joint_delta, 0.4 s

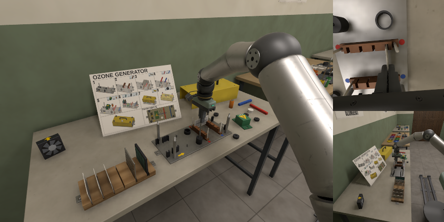R joints 22 49 0 71 1 59 68, 635 -239 51, 0 0 -100, 100 0 0, 1. Torso joints 475. Base. Camera 137 275 511, 73 -46 -51, -53 -84 -1

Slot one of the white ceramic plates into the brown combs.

R500500500501500499500512 B500500500
